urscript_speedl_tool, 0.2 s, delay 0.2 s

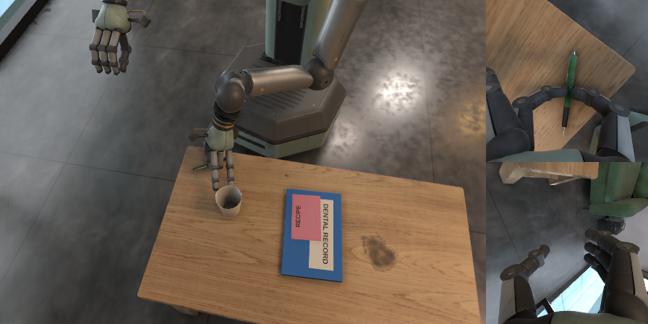R -355 620 664, -13 74 -66, -14 -67 -73, 56, tips 0 -37 145, 23 36 146, 0 36 146, -23 36 147. L -132 869 510, -32 89 -32, -40 19 90, 4, tips 0 15 129, 23 -103 129, 0 -7 131, -23 -103 129. Camera 874, -3 86 51, 100 4 0

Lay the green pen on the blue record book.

speedl(in_tool([0.000, 0.000, 0.000, 0.00, 0.00, 0.00]), a=5) # right
rq_move(141) # right
set_thumb([0.000, 0.000, 0.000]) # right
set_index([0.000, 0.000, 0.000]) # right
set_middle([0.000, 0.000, 0.000]) # right
set_ring([0.000, 0.000, 0.000]) # right
speedl(in_tool([0.021, -0.008, -0.039, 0.00, 0.00, 0.00]), a=5) # left
rq_move(255) # left
set_thumb([0.000, -0.023, -0.011]) # left
set_index([0.000, 0.026, 0.024]) # left
set_middle([0.000, 0.035, -0.022]) # left
set_ring([0.000, 0.034, 0.026]) # left
